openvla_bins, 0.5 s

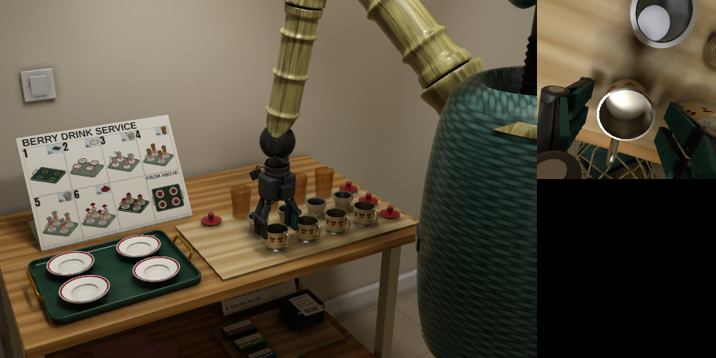R 20 121 1594, -1 92 39, 85 -20 48, 78. Base. Camera 809, 0 -92 -39

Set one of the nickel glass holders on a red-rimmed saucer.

128 134 131 128 128 128 178 128 128 128
